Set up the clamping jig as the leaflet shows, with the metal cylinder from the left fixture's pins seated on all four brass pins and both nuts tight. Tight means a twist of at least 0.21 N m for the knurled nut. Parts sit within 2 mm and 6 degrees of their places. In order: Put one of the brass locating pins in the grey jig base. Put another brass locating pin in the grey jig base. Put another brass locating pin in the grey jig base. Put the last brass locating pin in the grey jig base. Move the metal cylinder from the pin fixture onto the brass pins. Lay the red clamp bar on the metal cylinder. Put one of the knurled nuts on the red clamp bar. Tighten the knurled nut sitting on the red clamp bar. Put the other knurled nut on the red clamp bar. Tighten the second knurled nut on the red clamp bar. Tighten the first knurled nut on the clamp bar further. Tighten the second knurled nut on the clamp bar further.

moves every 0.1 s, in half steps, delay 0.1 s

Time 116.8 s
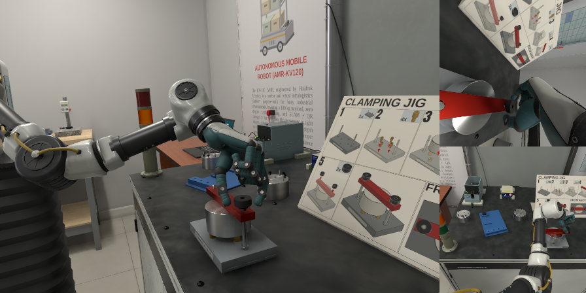C511 R505549368492581442599500487024t515520624i515574626m506543572r490541562l479539556e409533395

R495490493536510493500i500499500m500500502r500500502
R495492493536510493500r500500502l500500502
R497494493536510493500
R497494495536510493500l501500502
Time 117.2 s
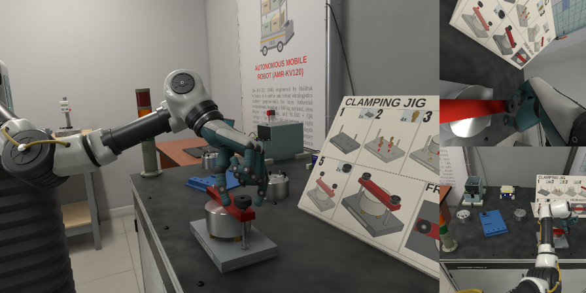C511 R505549368494592462598499481023t515520624i515574626m506543574r490541565l478539558e408530389

R497492495536510493500
R495492495536508493500
R495494493536508493500
R497494493536508494500
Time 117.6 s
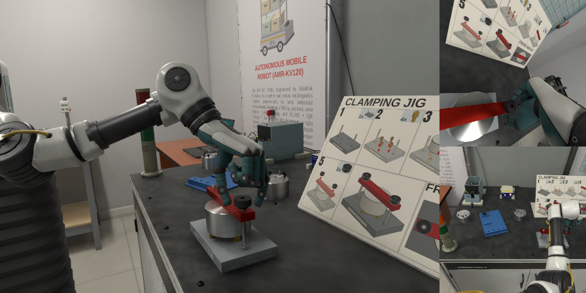C511 R505548367497599486597499475023t515520624i515574626m506543574r490541566l479539560e406525380

R507494493523506496500
R517496495
R525498509
R527498519
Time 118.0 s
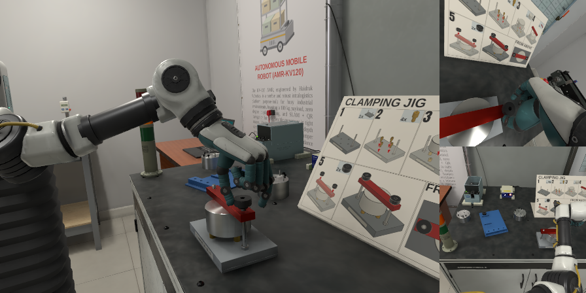C511 R508548366499600500596501471028t514515625i515573626m506543574r490541566l479539560e407521379

R534498516t501506500
R540498505t503510500
R536498482t502514499
R525498464t499518498
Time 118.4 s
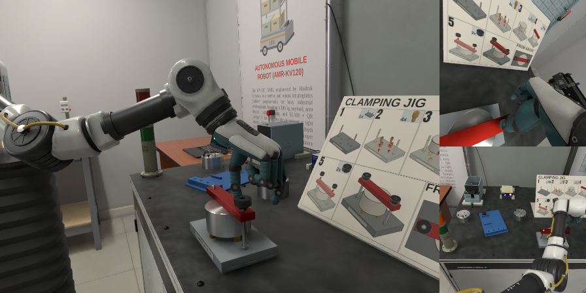C511 R514548369499600500596501471033t519511625i515573626m506543574r490541566l479539560e413521387

R497498451t495514498
R470496456498500498500t493507499
R451494479t495501500
R450492507t498497500
